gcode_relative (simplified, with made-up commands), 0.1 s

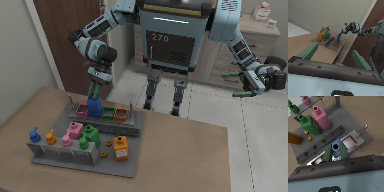R 491 -276 949, 61 -17 -77, -26 -96 0, 22. L 331 323 1052, 38 -92 -7, -92 -39 8, 110. Base. Camera 1041 139 1560, -70 -20 -69, -30 95 3

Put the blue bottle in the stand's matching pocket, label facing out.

T1 G91 G1 X0.0 Y0.1 Z-1.6 A0.0 B0.0 C0.0 S13.0
